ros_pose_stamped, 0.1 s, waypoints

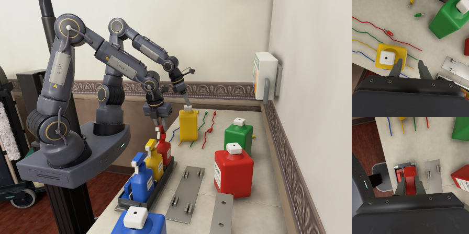R 386 68 217, 5 25 -97, 99 -10 2, 23. L 438 343 252, 35 13 -93, 35 -94 0, 43. Base. Camera 707 -747 593, -28 89 -35, 96 28 -4
right_pose: {position: {x: 0.3860, y: 0.0676, z: 0.2171}, orientation: {x: -0.735, y: -0.666, z: -0.103, w: 0.079}}
right_gripper: {position: 0.0233}
left_pose: {position: {x: 0.4375, y: 0.3429, z: 0.2522}, orientation: {x: -0.966, y: -0.177, z: -0.185, w: 0.034}}
left_gripper: {position: 0.0431}
base: {forward: 0.0000, left: 0.0000, turn_left: 0.000}

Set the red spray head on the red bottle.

right_pose: {position: {x: 0.3858, y: 0.0641, z: 0.2174}, orientation: {x: -0.734, y: -0.666, z: -0.105, w: 0.083}}
right_gripper: {position: 0.0000}
left_pose: {position: {x: 0.4375, y: 0.3431, z: 0.2521}, orientation: {x: -0.966, y: -0.177, z: -0.185, w: 0.035}}
base: {forward: 0.0001, left: 0.0000, turn_left: 0.001}
